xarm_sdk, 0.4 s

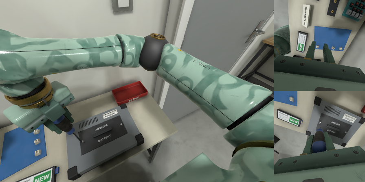R 396 88 203, -1 2 -100, 55 -84 -2, 29. L 443 360 170, 1 -1 -100, 100 0 1, 24. Base. Camera 165 -36 505, 61 -31 -73, -45 -89 0
right.set_servo_cartesian([395.8, 88.0, 202.8, -178.9, -0.4, 33.1])
right.set_gripper_position(226)
left.set_servo_cartesian([443.1, 359.5, 169.8, 179.6, 0.5, 90.0])
left.set_gripper_position(189)
base.move(0.0, 0.0, 0.0)

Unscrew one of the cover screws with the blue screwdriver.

right.set_servo_cartesian([397.2, 88.4, 203.2, -178.5, -0.5, -21.6])
right.set_gripper_position(4)
left.set_servo_cartesian([443.5, 359.5, 169.4, 179.6, 0.5, 90.0])
base.move(0.1, 0.0, 0.0)
